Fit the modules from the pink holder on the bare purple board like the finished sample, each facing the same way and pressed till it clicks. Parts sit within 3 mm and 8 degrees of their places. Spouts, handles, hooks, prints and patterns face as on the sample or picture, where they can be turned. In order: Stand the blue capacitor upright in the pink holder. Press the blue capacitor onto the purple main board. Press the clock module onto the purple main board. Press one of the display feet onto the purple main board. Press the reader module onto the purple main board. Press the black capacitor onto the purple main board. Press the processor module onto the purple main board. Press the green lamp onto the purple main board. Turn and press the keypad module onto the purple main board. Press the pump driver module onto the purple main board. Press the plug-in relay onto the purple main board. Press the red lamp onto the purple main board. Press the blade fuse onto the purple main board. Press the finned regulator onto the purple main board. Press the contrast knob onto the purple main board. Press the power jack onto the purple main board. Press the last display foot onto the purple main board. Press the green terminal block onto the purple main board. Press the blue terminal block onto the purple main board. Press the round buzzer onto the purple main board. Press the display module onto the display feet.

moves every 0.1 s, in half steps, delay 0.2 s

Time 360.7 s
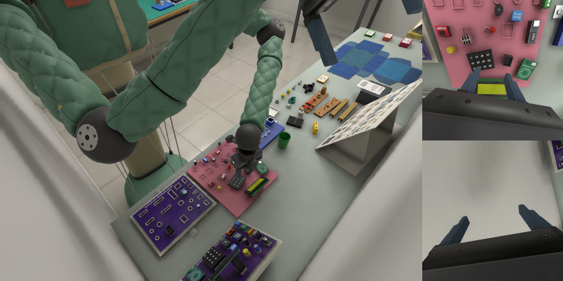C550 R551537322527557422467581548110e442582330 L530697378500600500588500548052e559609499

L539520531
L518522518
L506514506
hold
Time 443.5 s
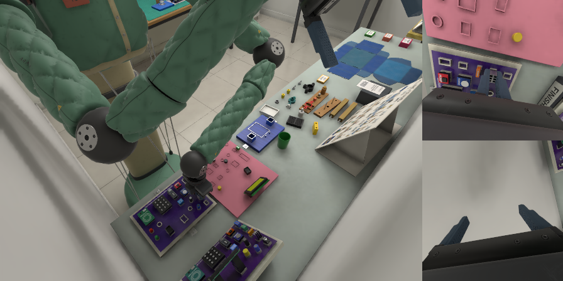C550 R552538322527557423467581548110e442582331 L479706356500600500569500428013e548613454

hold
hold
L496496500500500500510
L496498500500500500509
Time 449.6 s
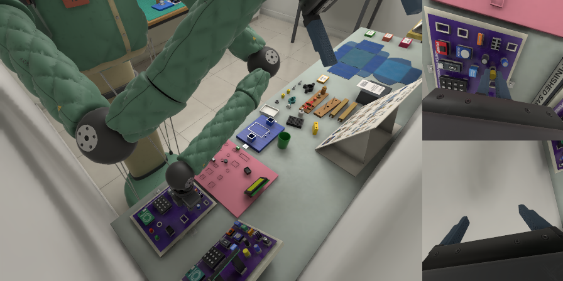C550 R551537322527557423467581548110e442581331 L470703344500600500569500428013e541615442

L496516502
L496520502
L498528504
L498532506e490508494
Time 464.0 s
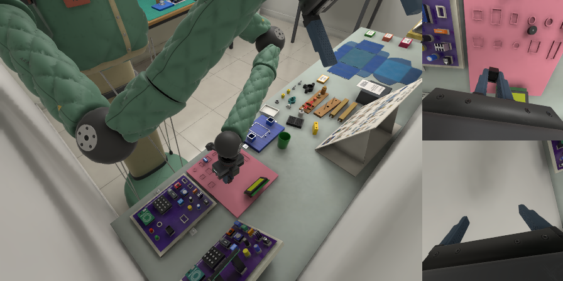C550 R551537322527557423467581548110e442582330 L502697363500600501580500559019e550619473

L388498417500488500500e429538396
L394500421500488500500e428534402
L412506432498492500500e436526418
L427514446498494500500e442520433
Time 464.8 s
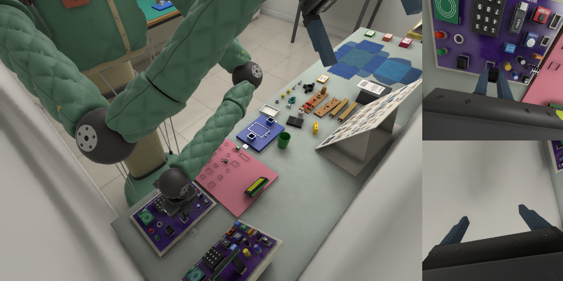C550 R551537322527557423467581548110e443581331 L465701334500600500572500569019e526630443

L498498500
hold
hold
L498502500
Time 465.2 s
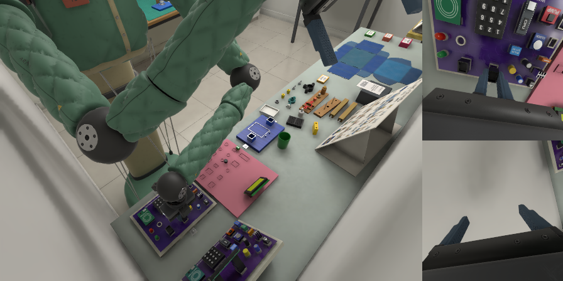C550 R551537322527557422467581548110e442581331 L465702334500600500572500569019e526631443

L498506500
L498510502
L498512502
L498518502
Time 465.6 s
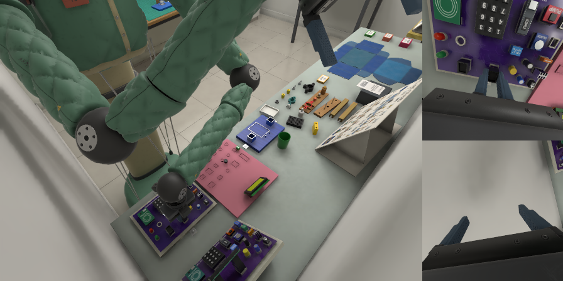C550 R551537322527557423467581548110e442581331 L465703334500600500572500569019e526631443

L498522504
L498530504
L498534504
hold
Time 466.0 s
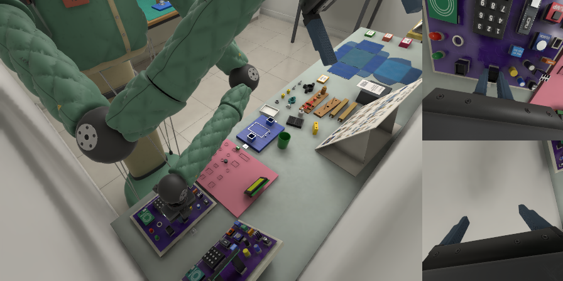C550 R551537323527557422467581548110e442581331 L465705334500600499572500569019e525632443

L498528504
L498518504
L498508502
L498502500
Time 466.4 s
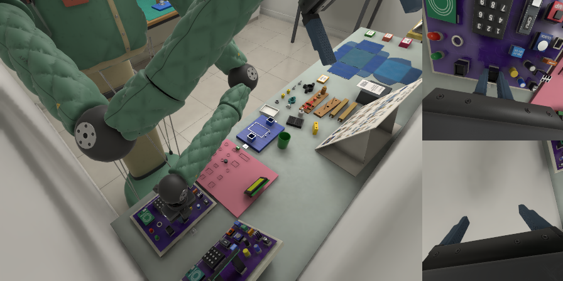C550 R551537322527557422467581548110e442582331 L465706334500600499572500569019e525632443

L496496500
hold
hold
hold
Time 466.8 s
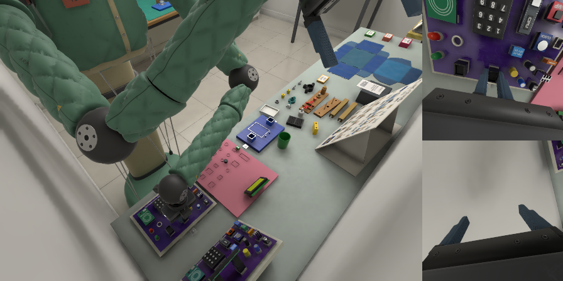C550 R551537322527557423467581548110e442581331 L465706334500600500572500569019e525632443

hold
L498496500500500500510
L498498500500500500509
hold
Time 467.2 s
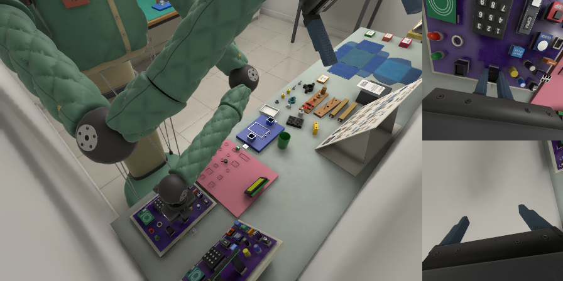C550 R551537322527557423467581548110e442581331 L465706334500600500572500569019e525632443

hold
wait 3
L498482502e506490488
L500466508
L519456530
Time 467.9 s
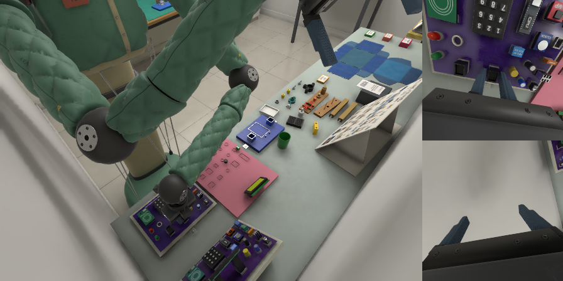C550 R551537322527557423467581548110e442581331 L465705334500600500572500569028e525632443

L537460559
L556472585
L567486602502500500496e560480591
L573496610e563474600
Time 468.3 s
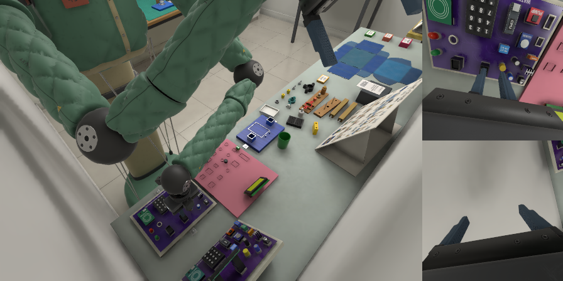C550 R551537322527557423467581548110e443581331 L470697342500600499572500569028e534629454

L571498606e555472603
L571498606500502500500e551470605
L571498606e549464607
L571500606e543460607
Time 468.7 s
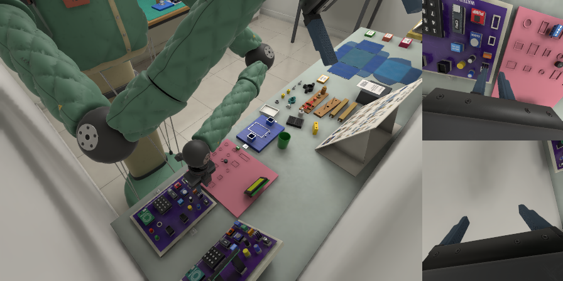C550 R551537322527557422467581548110e442581331 L486697365500600500572500569024e547623478

L573498608e539454607
L573498610e535448607
L571498608e531446603
L567498600e524446593
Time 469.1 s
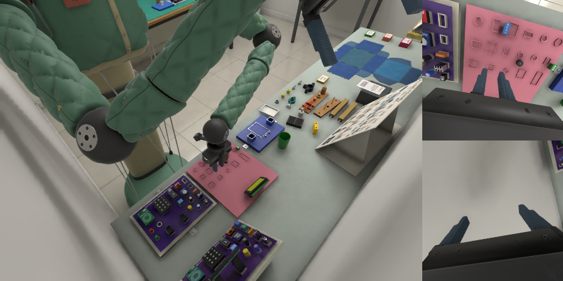C550 R551537322527557423467581548110e442582331 L502697388500600500573500568024e556613502

L562502594e518448586
L550508577
L537516559
L521520535
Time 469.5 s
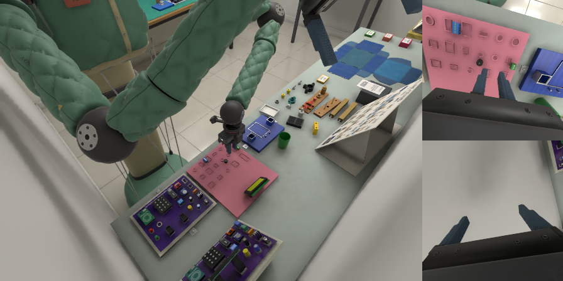C550 R551537322527557422467581548110e442582330 L516697409500600500573500568024e560602522

L510522520
L502512506
hold
hold
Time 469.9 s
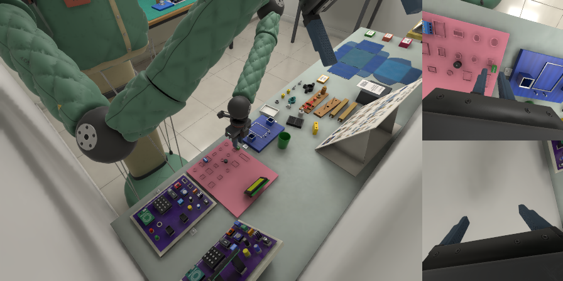C550 R551537322527557423467581548110e442582330 L521702415500600500573500568024e560600526

hold
L498506500
L498516500500498500500
L496522502
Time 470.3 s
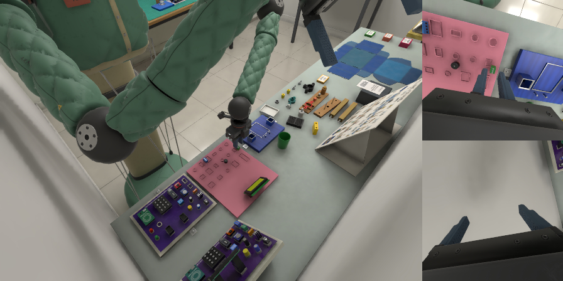C550 R551537322527557423467581548110e442582330 L521703415500600500573500569024e559601526

L498524502500498498500
L498520502
L496510500
L496502500
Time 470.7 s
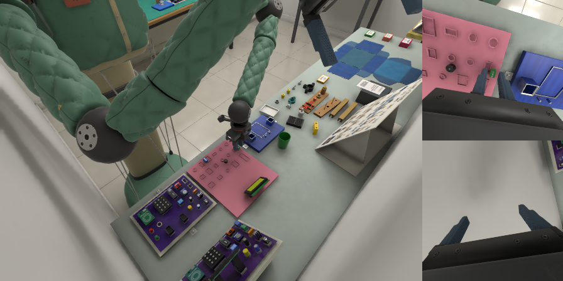C550 R551537322527557423467581548110e442582330 L521708416500600500572500569024e558603525

hold
L498498500500500500476
hold
hold
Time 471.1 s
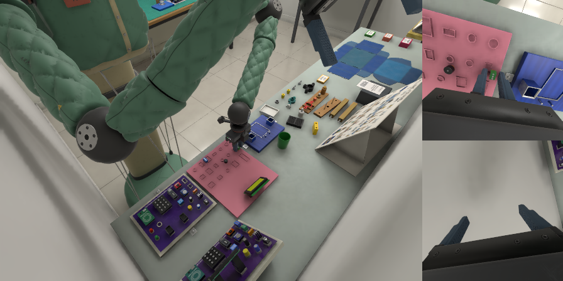C550 R551537322527557423467581548110e442582330 L521709416500600500572500569023e558603525

hold
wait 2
L496480500
L490464496
L471454477e507498474
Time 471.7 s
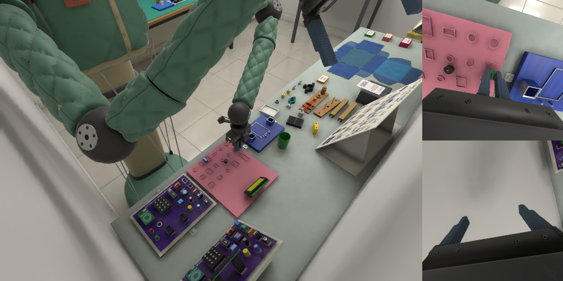C550 R551537322527557423467581548110e442582330 L521708415500600500572500569011e558603525

L449454457
L424466434
L410484420
L400494410e471566395
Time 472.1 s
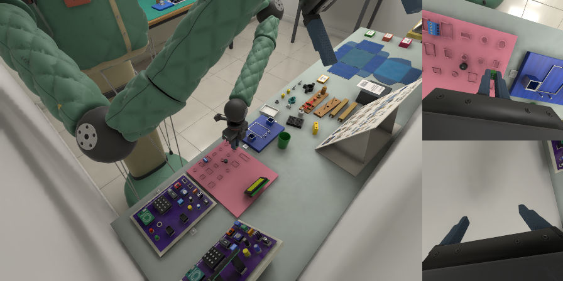C550 R551537322527557422467581548110e442582330 L514700409500600500572500569011e558606518

L402496412e469560393
L400496410e461558391
L402496414e455554393
L404498418e453548397
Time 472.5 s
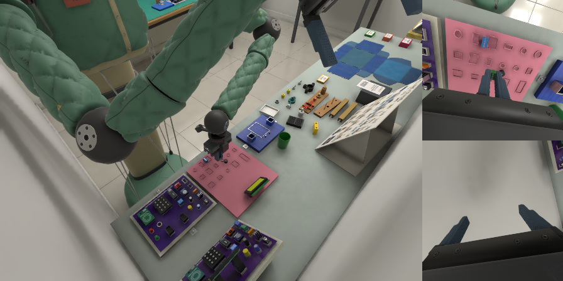C550 R551537322527557423467581548110e442582330 L494699391500600500572500569011e551619496

L416502428500502500500e456540409
L428504438e458534421
L445506451e466526439
L463510469e475518461
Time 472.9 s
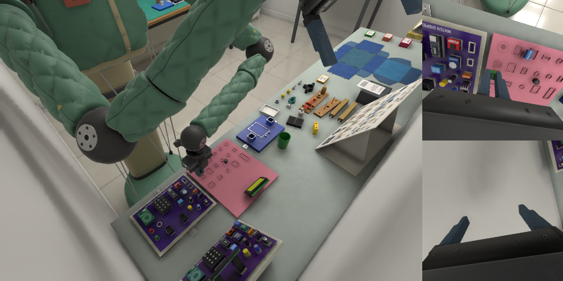C550 R551537322527557423467581548110e442581331 L475699374500600501572499569011e541629477

L480514483e483510476
L490510494
hold
hold
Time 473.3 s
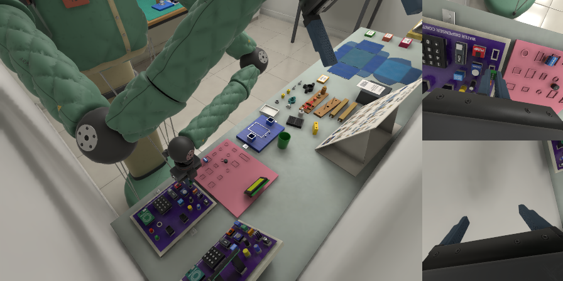C550 R551537322527557423467581548110e442581331 L469702368500600501572500569011e537631471

hold
L496502500
L496508500
L498512500
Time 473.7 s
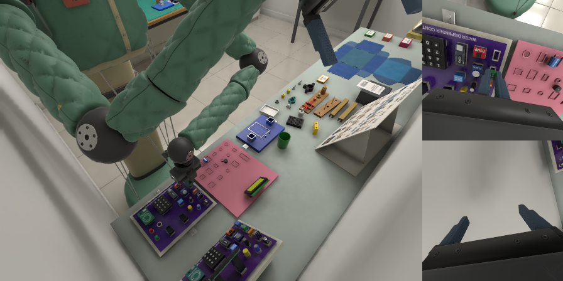C550 R551537322527557423467581548110e442581331 L469702368500600500573500569011e537632471

L498514500
L498516502
L496522502
L496532504
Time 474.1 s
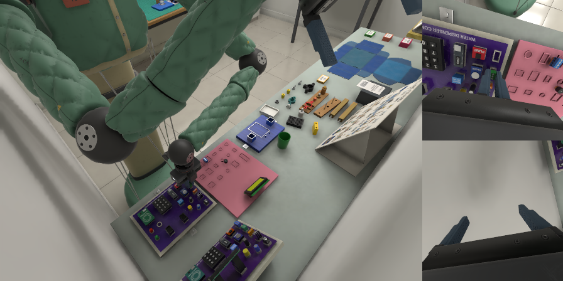C550 R551537322527557423467581548110e442581331 L469705368500600500573500569011e537632472

L498540506
hold
L498528504
L498518502
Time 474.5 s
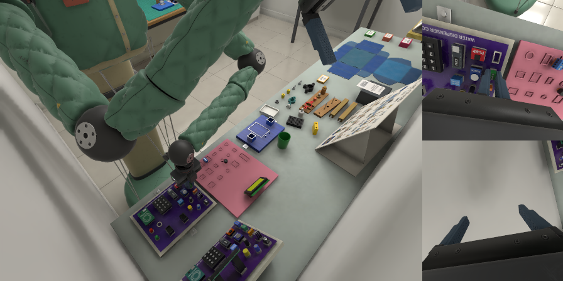C550 R551537322527557422467581548110e442582331 L469706368500600499573500569011e536633472

L498506502
L498500500
L498494500
hold
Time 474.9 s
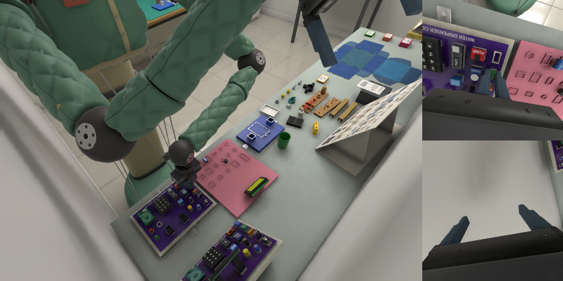C550 R551538322527557423467581548110e442582331 L469706368500600500573500569011e536633472

hold
hold
hold
L496496500500500500510
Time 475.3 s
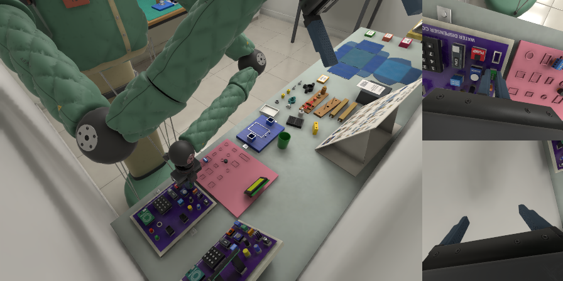C550 R551537322527557423467581548110e442581331 L469706368500600500573500569011e536633472

L496498500
hold
hold
hold
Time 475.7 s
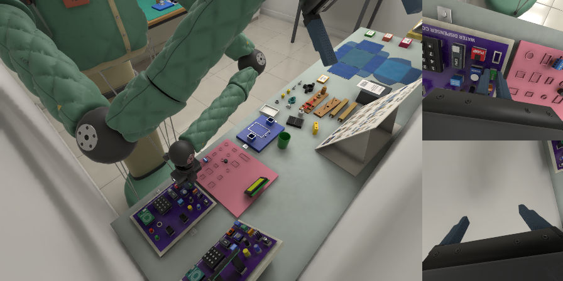C550 R551537322527557423467581548110e442581331 L468706368500600500573500569021e536633472

hold
L500480504e510490494
L502462512e518484502
L517452542e531476531
L534458577500502498503e544468567
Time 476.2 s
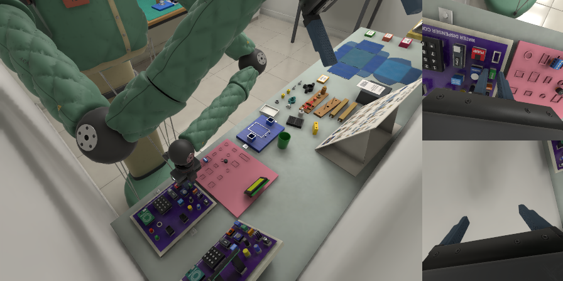C550 R551537322527557423467581548110e442581331 L469702369500600500573500569021e538631472

L549474603500504498500e550460595
L551492613500506500500e547458605
L545506603e536462595
L534514581500504500500
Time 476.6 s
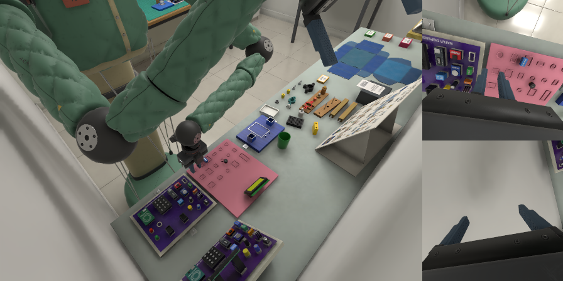C550 R551537322527557422467581548110e442581331 L478697388500600500574500567024e547624491

L519522548
L509526526
L502516508
hold
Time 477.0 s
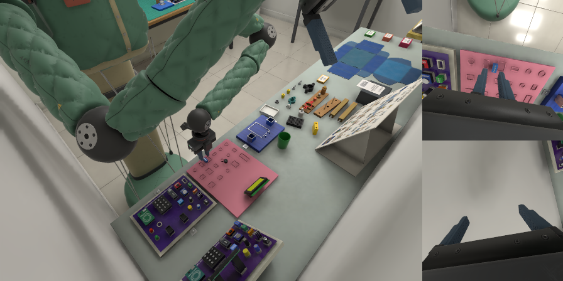C550 R551537322527557422467581548110e442582330 L483701400500600499575500566024e550620503

hold
hold
hold
hold
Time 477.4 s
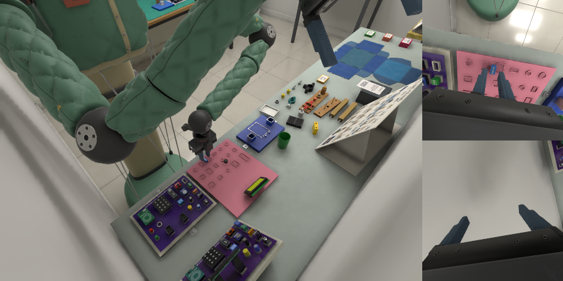C550 R551537322527557423467581548110e442582331 L484702400500600500575500566024e550620503

L496506500
L496516500
L498522500
L498524500500498500500
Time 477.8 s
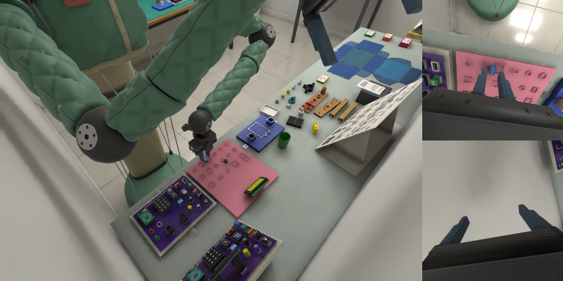C550 R551537322527557423467581548110e442582331 L484704400500600500575500566024e549621503

L496518502
L496512502
hold
hold
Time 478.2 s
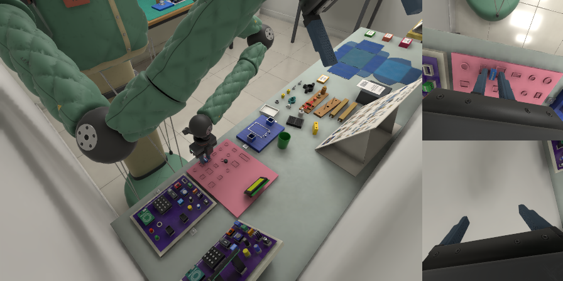C550 R551537322527557423467581548110e442582331 L484709400500600500575500566024e548622504

L498496500500500500476
hold
hold
hold
hold
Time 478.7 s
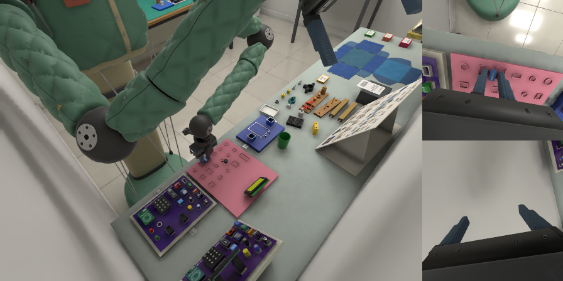C550 R551537322527557423467581548110e442582331 L484709400500600500575500566012e548622504

hold
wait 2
L496480498
L490464490
L471454469e501502456
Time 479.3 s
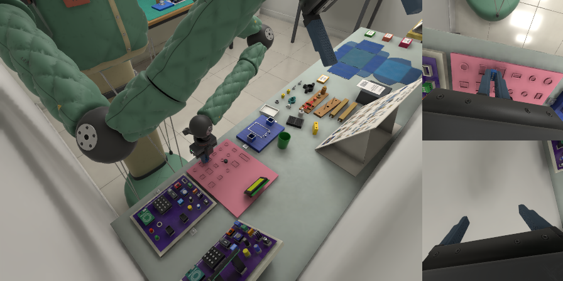C550 R551537322527557423467581548110e442582331 L484707400500600500575500566011e548622504

L449454443502498500500
L432468422502496498500
L426486414500496498500
L430500424e458536413
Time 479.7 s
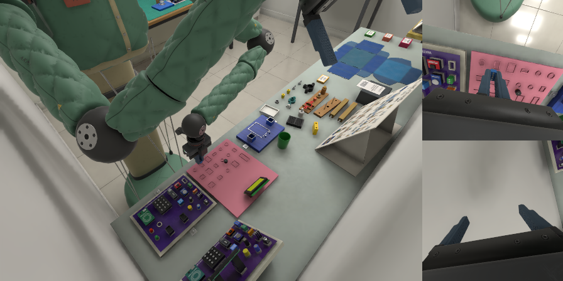C550 R551537322527557422467581548110e442582330 L475699389500600500574500567011e545626491

L442506437498498500500e464526427
L463512461
L479516479500498500500
L490510490
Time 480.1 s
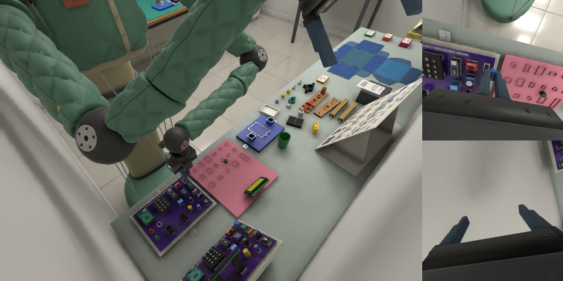C550 R551537322527557423467581548110e442581331 L463701376501600500573499569011e537633476

hold
hold
hold
L498502500
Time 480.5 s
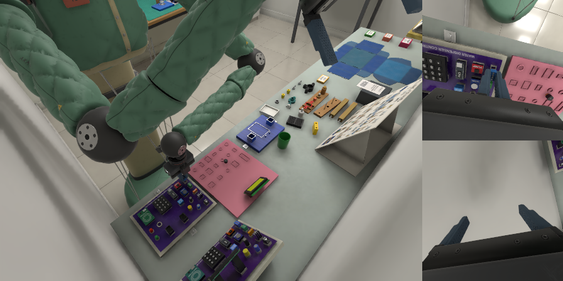C550 R551537322527557422467581548110e442581331 L462702374500600500572500569011e536634475

L498508500
L496512502
L496514502
L498516502
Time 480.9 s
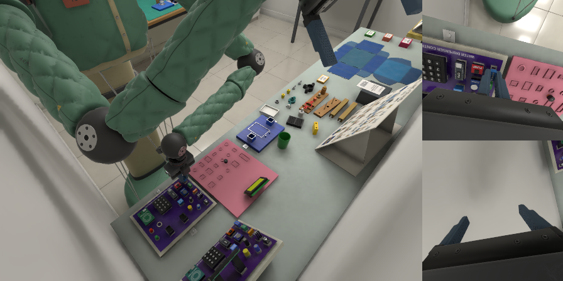C550 R551537322527557423467581548110e442582331 L462704374500600500572499569011e535634475

L496522502
L498532504
L498536506
hold
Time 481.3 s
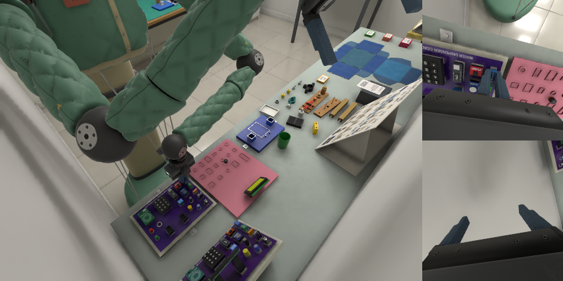C550 R551537322527557422467581548110e442582331 L462706375501600500572500569011e535635475

L498528504
L498518504
L496508502
L496502500e504496494
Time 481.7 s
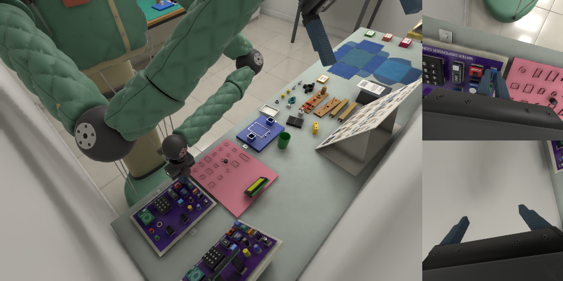C550 R551537322527557423467581548110e442582331 L462706375500600500572500569011e535635475

L496496500
hold
hold
hold
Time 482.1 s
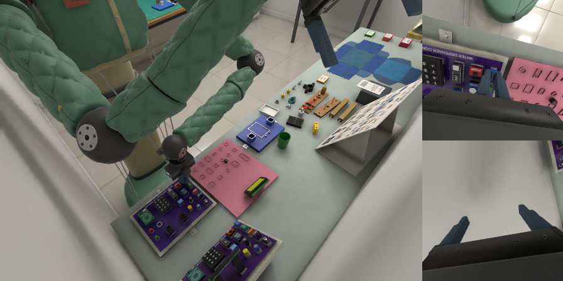C550 R551537322527557423467581548110e442582331 L462706375500600500572499569011e535635475

hold
L496496500500500500510
L496498500500500500508
hold
hold
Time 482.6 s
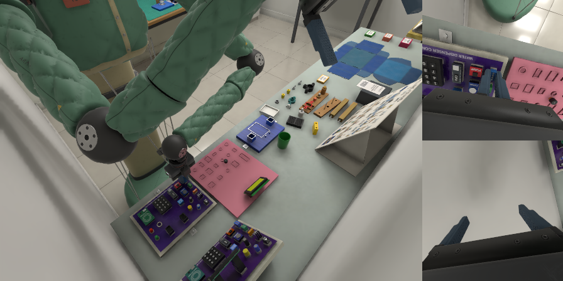C550 R551537322527557423467581548110e442581331 L462706375501600500572499569015e535635475

hold
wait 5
L498500502
hold
L498498500
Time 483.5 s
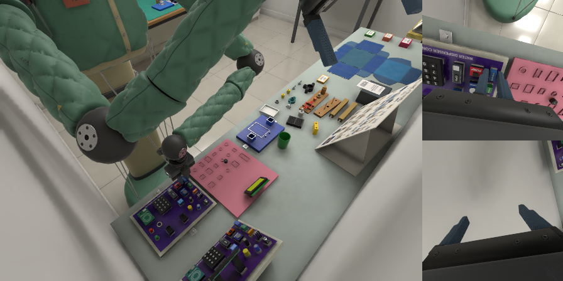C550 R551537322527557423467581548110e442581331 L462706374500600500572499569019e535635475

hold
L498494500
L502482502
L510468508
L539464523
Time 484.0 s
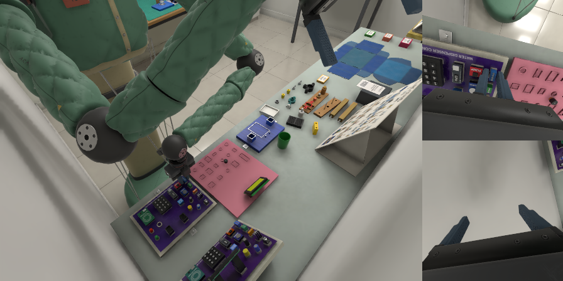C550 R551537322527557423467581548110e442581331 L462706375500600500572499569019e535634475

L571470542500500500510
L599482556e560446575
L616490563e562438584
L614496561e554440583
